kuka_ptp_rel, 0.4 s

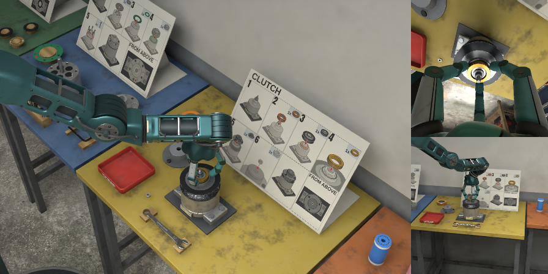R joints 2 46 39 35 -105 62, 571 43 963, -1 0 -100, 48 -88 0, 47, tips 0 -33 152, 27 16 152, -27 16 153. Torso joints 830. Camera 442 -976 2177, 10 69 -72, 99 -14 0

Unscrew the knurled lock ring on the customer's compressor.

PTP_REL {A1 0.57, A2 -13.45, A3 25.42, A4 1.71, A5 18.58, A6 42.47}
GRIP(47.2)
SET_index({index_x 1.1, index_y 0.6, index_z 0.1})
